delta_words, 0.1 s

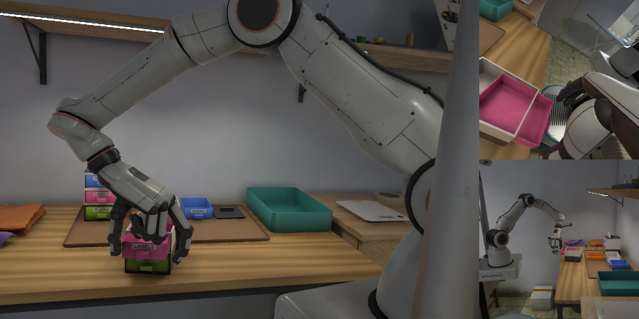R -170 329 736, 1 100 2, 100 -1 -4, 108, tips 21 2 177, 34 131 178, 9 131 178, -14 57 94, -30 56 82. Base. Camera 421, 1 17 99, 100 -7 0

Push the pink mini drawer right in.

R right 24 down 4 near 18 tipnear 1 cw 5 open 1t500500500i500500500m500501500r500500500l500500503
